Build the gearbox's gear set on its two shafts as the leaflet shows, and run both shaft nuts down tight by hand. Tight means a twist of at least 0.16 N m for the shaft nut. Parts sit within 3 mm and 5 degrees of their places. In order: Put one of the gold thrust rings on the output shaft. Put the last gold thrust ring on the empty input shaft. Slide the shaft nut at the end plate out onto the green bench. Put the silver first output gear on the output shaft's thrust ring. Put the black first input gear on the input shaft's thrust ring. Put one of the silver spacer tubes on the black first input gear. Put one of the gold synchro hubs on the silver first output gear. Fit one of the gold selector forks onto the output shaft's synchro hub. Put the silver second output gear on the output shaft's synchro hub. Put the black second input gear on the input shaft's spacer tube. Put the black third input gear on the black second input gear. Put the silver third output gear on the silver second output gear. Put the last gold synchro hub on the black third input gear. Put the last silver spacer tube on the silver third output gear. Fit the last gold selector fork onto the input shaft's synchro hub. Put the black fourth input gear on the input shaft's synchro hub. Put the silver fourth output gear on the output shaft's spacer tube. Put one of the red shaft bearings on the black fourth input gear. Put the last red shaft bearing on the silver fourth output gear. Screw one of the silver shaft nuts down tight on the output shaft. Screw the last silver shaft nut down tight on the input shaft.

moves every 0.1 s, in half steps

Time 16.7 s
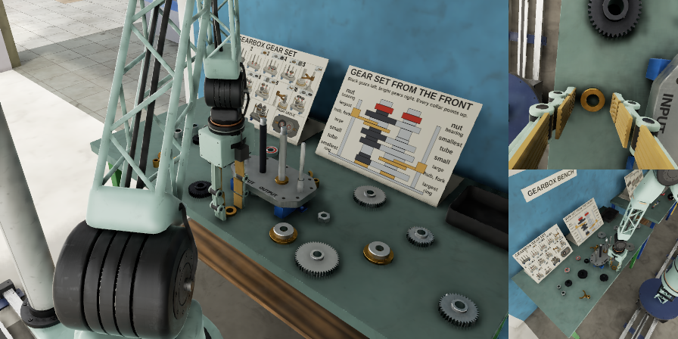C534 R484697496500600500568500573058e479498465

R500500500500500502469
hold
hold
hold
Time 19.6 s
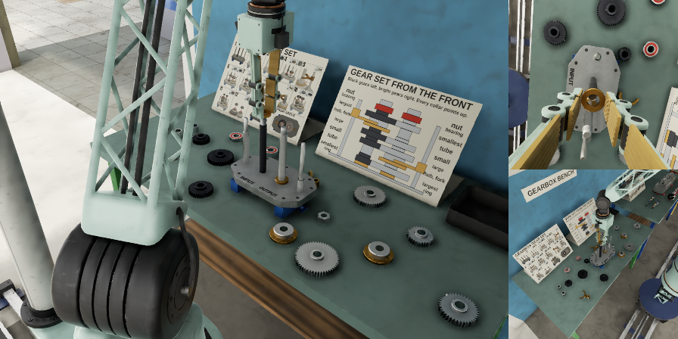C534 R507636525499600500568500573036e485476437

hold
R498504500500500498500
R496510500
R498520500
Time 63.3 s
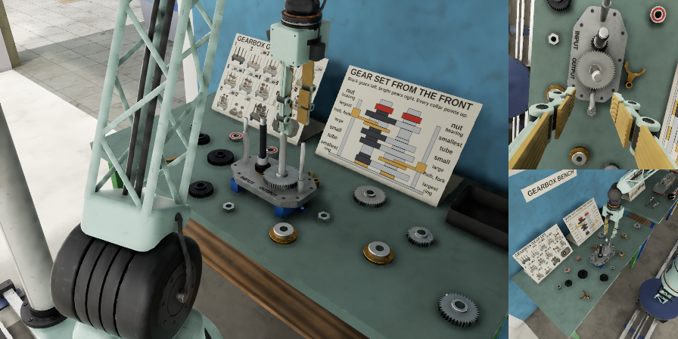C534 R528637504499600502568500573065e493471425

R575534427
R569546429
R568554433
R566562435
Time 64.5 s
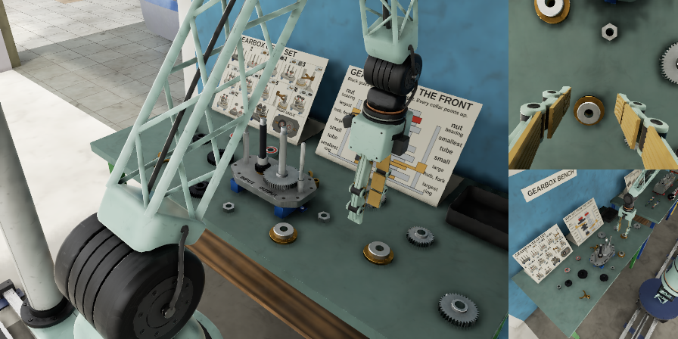C534 R569674464498600501568501573072e530484423

R551564448
R541558459
R528548472
R515536483
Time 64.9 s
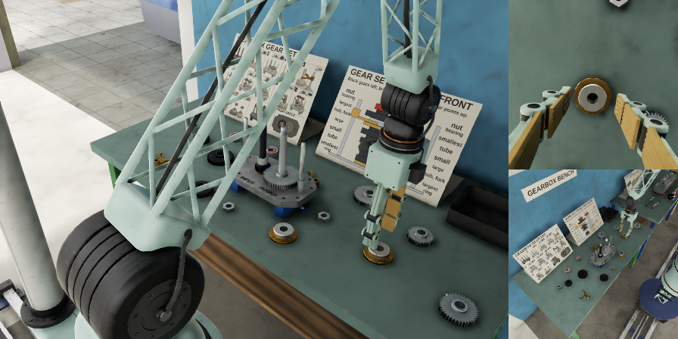C534 R576685456499600501568500573072e543491424

R508524493
R502512496
hold
hold
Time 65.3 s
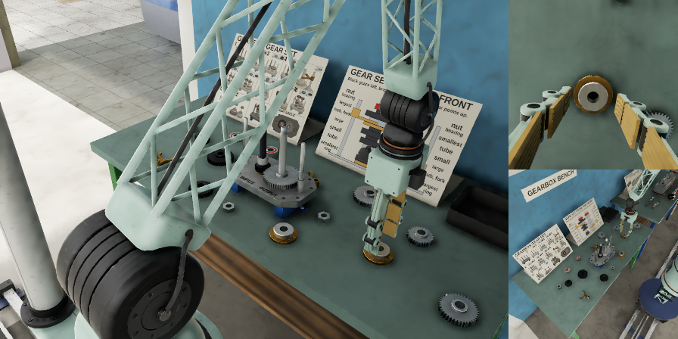C534 R577687455500600500568500573072e544494425

hold
R500518500
R500534500
R502538500
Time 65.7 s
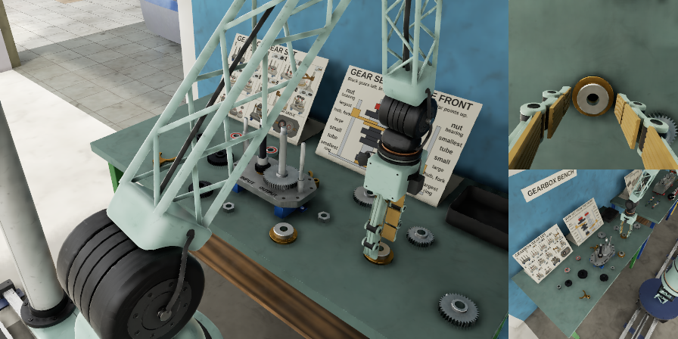C534 R577692456500600500568500573072e546496427

R500526498
R500512500
hold
hold
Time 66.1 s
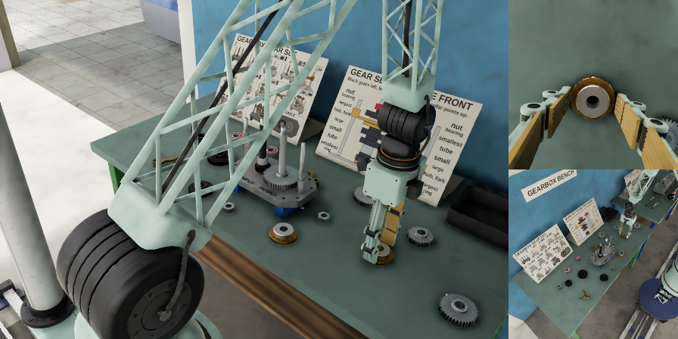C534 R577694456500600500568500573072e548499429

R500500500500500500469
R500500500
hold
hold
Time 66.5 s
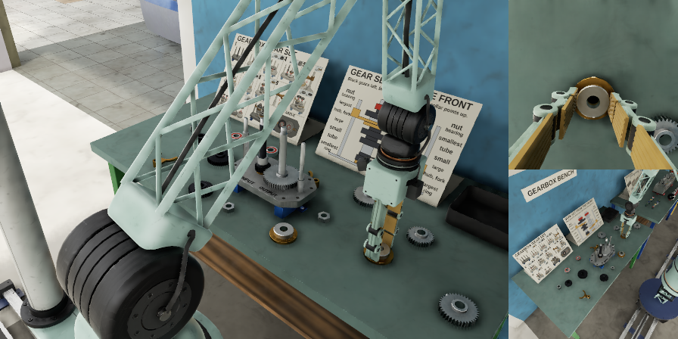C534 R577694455500600500568500573050e548499429

hold
hold
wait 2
R498478502
R494454506
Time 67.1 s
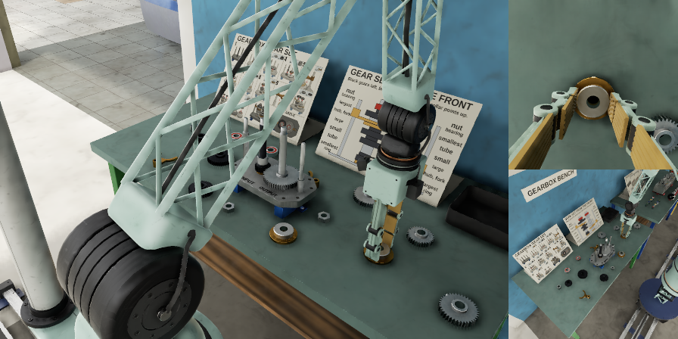C534 R577693456500600500568500573050e547498428

R483426515
R472410528
R459404541
R451404549
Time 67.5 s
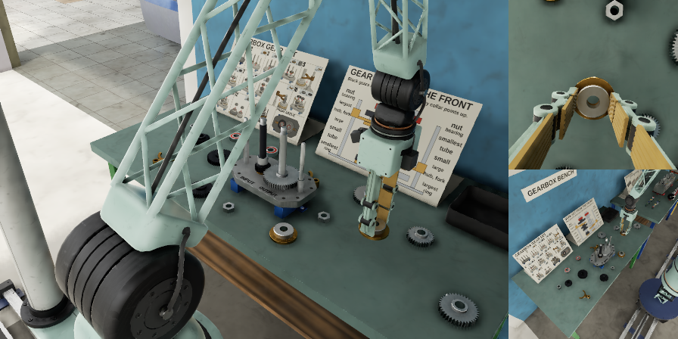C534 R571676461500600500568500573050e534486423

R448410554
R448410554
R446410558
R444412558
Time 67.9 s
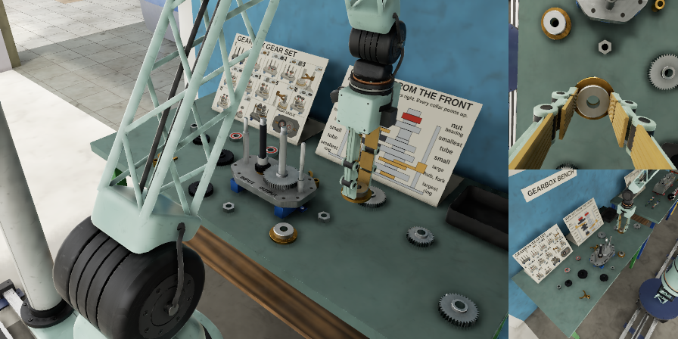C534 R560657472501600500568500573050e517476420

R446414556
R444414558
R438422564
R431436571
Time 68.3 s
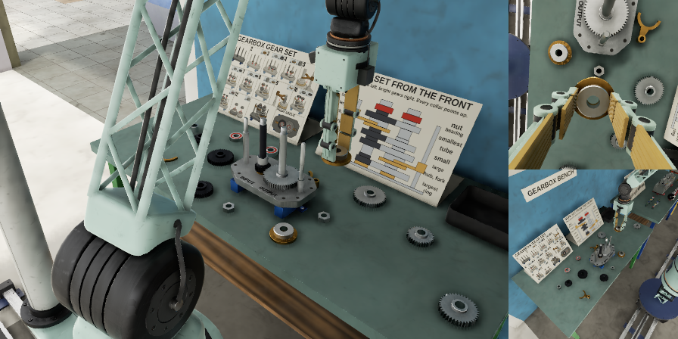C534 R548640484501600500568500573050e504469416

R425454577
R421470580
R421486580
R425496577
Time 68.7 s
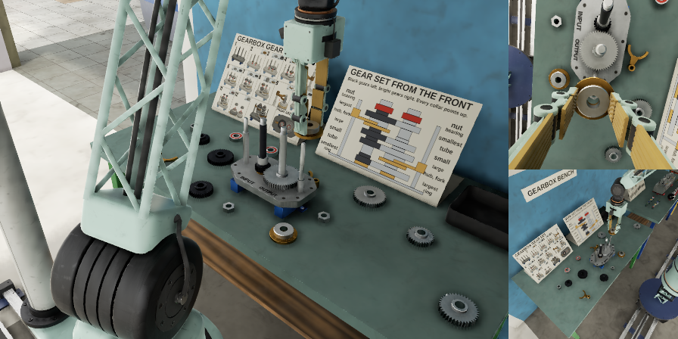C534 R532633500501600499568500573050e494469421

R436502566
R451504551
R466506534
R481508519
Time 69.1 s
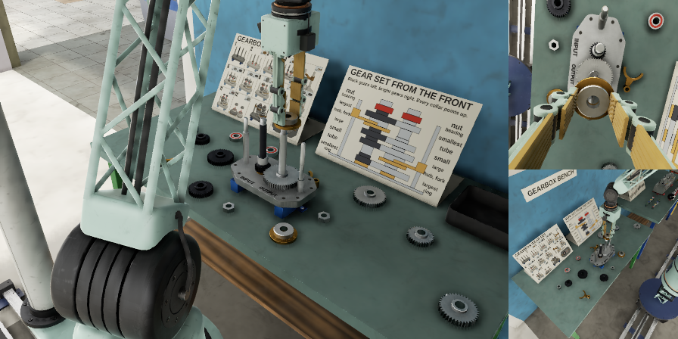C534 R521633511501600499568500573050e490472428

R493504509
hold
hold
R500498500
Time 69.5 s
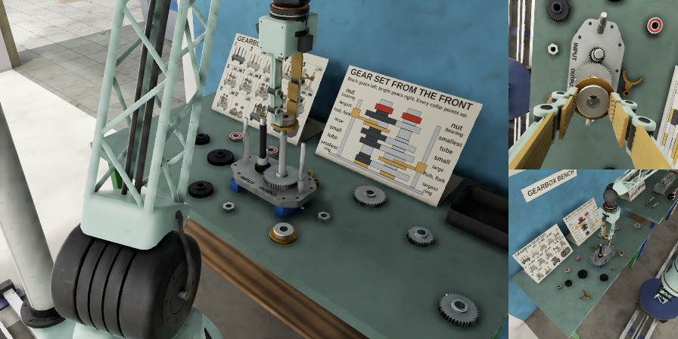C534 R520634512500600500568500573050e490472428

hold
R498502500
R498506502
R500516502
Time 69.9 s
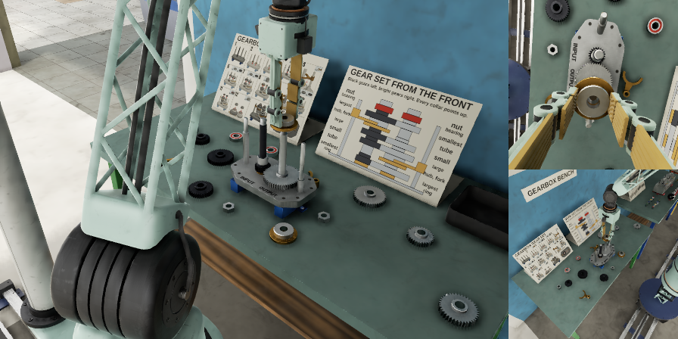C534 R520636513500600500568500573050e490473429

R500524500
R500528500
R500528500
R500536500
